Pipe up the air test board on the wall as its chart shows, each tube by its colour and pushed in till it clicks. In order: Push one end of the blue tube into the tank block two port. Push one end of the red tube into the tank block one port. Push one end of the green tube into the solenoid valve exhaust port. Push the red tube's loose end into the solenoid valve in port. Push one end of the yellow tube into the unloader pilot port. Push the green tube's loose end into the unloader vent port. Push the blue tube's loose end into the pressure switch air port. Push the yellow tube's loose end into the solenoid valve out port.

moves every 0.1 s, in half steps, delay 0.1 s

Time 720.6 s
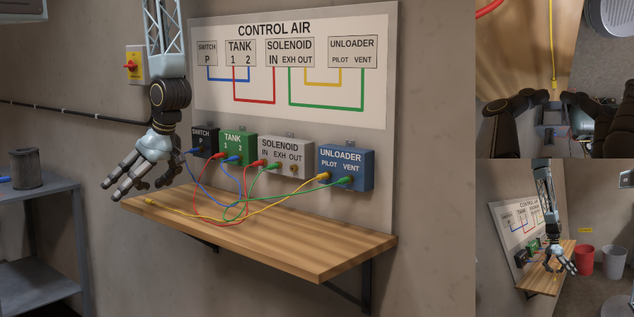C513 R438597600472593525424495435017t500479658i530625657m500519660r470624658e445417586

R505530493
R505542493499496502500
R506542496
R502538494500498500500
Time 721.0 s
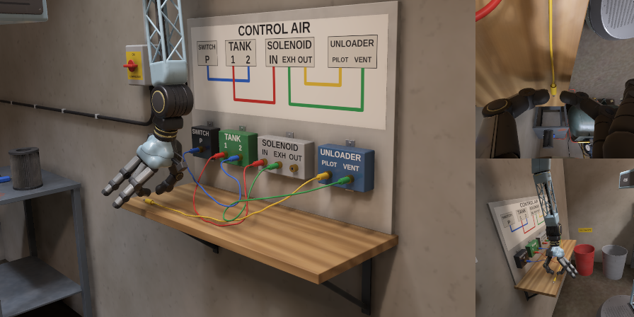C513 R439602599471593525425494434017t500479658i530625657m500519660r470624658e446422587

R501528498t500502500m500499500
R500518500t500505500m500495500
R500512500
R501508498
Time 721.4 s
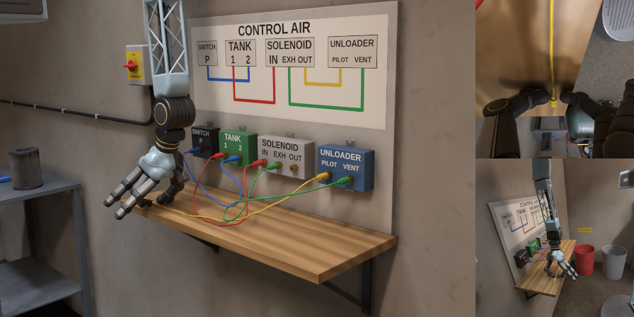C513 R439608599471593524426494433014t500480657i530625657m500518660r470624658e447429587

Rt500503501m500495500
hold
Rt500502501m500495500
Rt500503501m500495500
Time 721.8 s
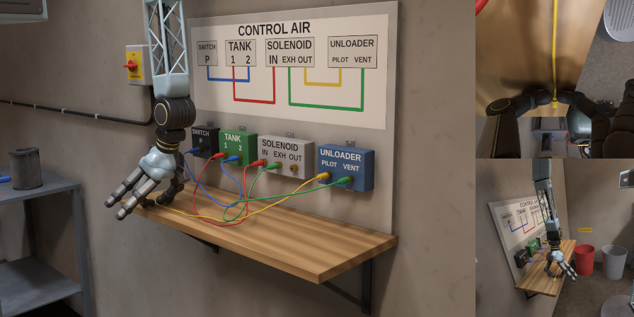C513 R439609599472593525426495433006t500484657i530625657m500513660r470624658e447429588

Rt500503501m500495500
R497500497t500503501m500495500
R497492497t500500501m500495500
R496478499t500501499i500499501m500497498
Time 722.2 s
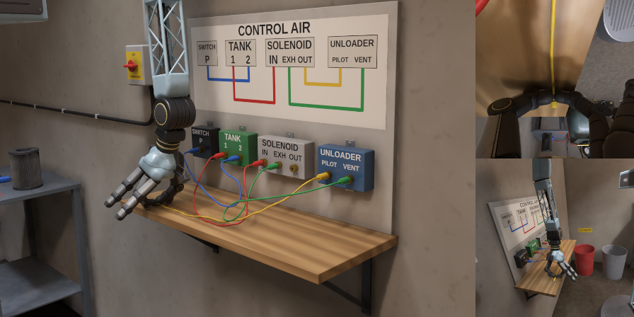C513 R439608599472593525426495433000t500486658i530625657m500508661r470624658e447429588

R498468499t500504498i500494505m500493496r500498502
R500474500i500493506r500493506
Ri500493506m500494497r500491507
Ri500492506r500492506
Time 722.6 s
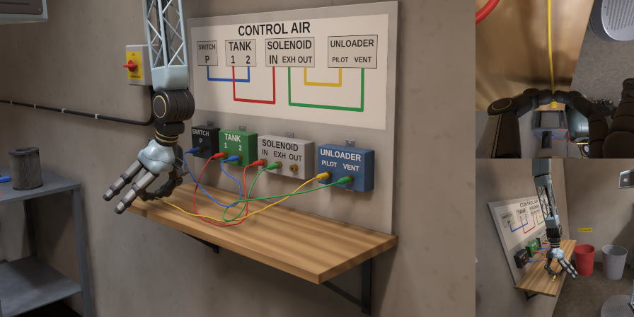C513 R439604599471593525426495433000t500486658i530622659m500507661r470623659e446424587

Ri500492506r500495504
R501498496500502500500i500492506r500494504
R507490483501510496500i500492505r500494504
R512482468501518492500r500497502
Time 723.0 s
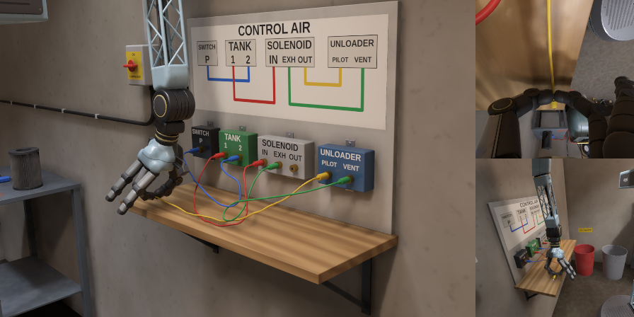C513 R439603598471593524425495434000t500486658i530612667m500508661r470614666e446424587

R521472452503530488500r500497502e474476511
R531466443503538486500i500496502m500493496r500497502
R541462439504540484500t500504498i500493503m500492495r500495503
R552462439503542486500t500505497i500492504r500496503
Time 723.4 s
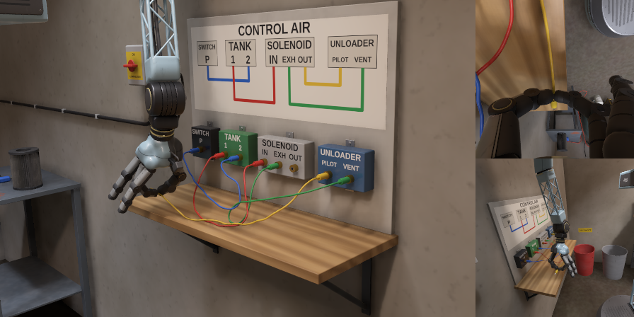C513 R444598590484594530414502450000t500486658i530606671m500508661r470608670e443419588

R560464440504542491500t500506497i500493504m500490494r500496502
R565466444505542493500i500495503m500490494
R569466445504542495500m500489493r500500499
R572466447505542498500t500506497i500497501r500498501
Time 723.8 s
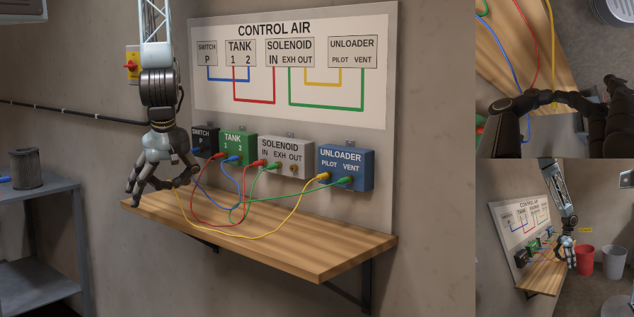C513 R455591579500594535404509475000t500487658i530598675m500507661r470604673e445414586

R574468449504542501500r500495502
R577470451505540504500r500494503e563466437
R581472452505540504500r500495502e567466428
R582474455506540507500r500495502
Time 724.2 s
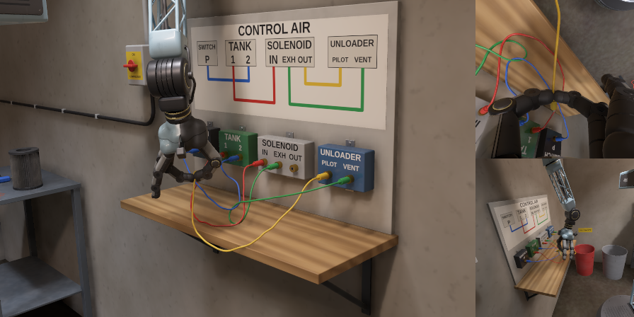C513 R470584568511593536401510506000t500487658i530594676m500507661r470600674e456408575

R583474459507540509500
R583478459508540512500
R586484463507540516500
R583490468508540518500
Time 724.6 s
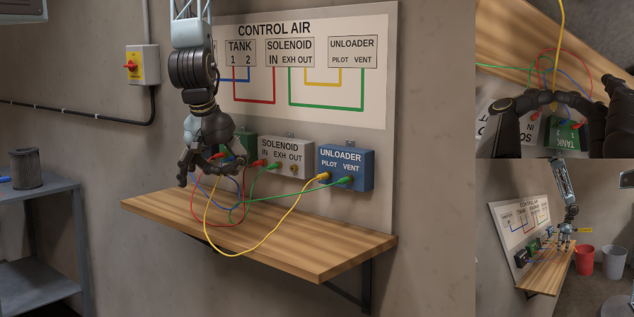C513 R488579559517592536407504535000t500487658i530594676m500507661r470595676e470401557

R585494475508540518500e555490403
R580502482509540521500e542502426
R567506494507536520500e537508433
R553510502506530517500e537510427
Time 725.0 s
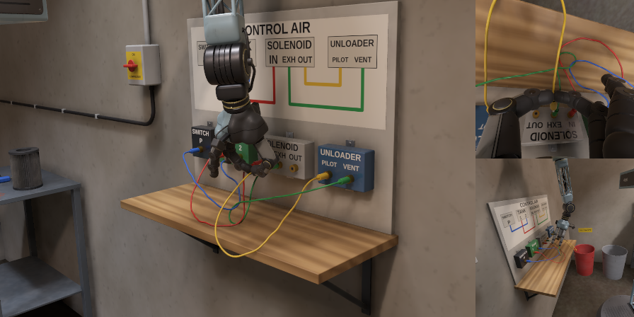C513 R508577552515592537424487564000t500487658i530594676m500507661r470594676e482399537

R538506506506522513500e530510439
R523506507505516510500
Rt500505497m500491494
R501500503t500503498m500494496
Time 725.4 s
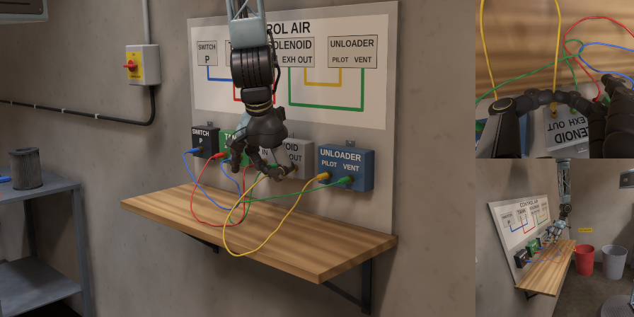C513 R516579553512592537439477576000t500487658i530594676m500507661r470594676e488401525

R500498500500500500500i500503499m500494497r500503499
R500500500i500505498r500505498
Ri500506497r500506497
R498500506496498505500i500505498
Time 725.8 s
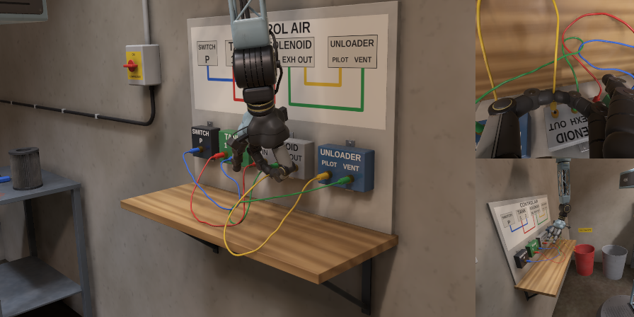C513 R517579554512592538440476576000t500487658i530596676m500507661r470596676e489401524

R503498508493498508500r500503498
R508496507492496510500i500502499r500502499e509498465
R508496507492496510500e505498481
R508498507491496505500e501500496
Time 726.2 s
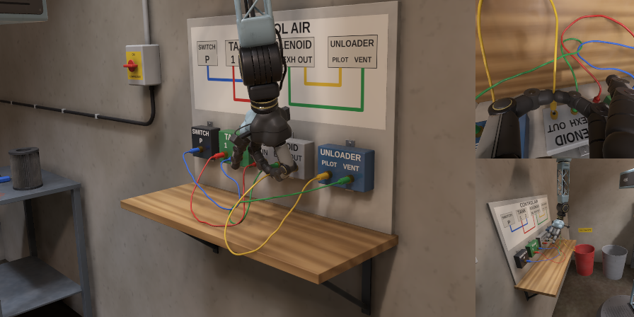C513 R517579555507594534440477576000t500487658i530602673m500507661r470601673e490400519

R510498508495498502500r500501500e495502517
R509500510e489502532
R511500511e490502531
R511500511e493504523
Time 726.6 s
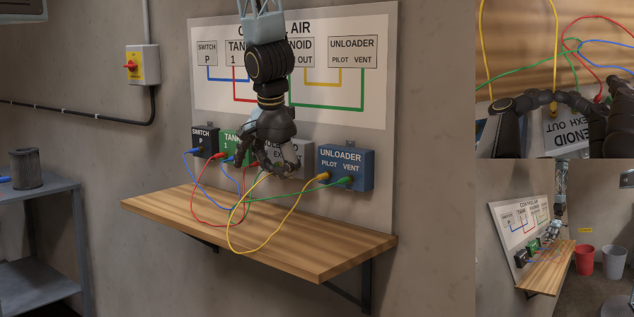C513 R519579556503595530439478576000t500487658i530602673m500507661r470603673e489400521

R512500509i500501500e495502517
R513498511e495504519
R517498517r500499500e493504523
R520498521t500504498i500498501m500493496r500497501e492506527
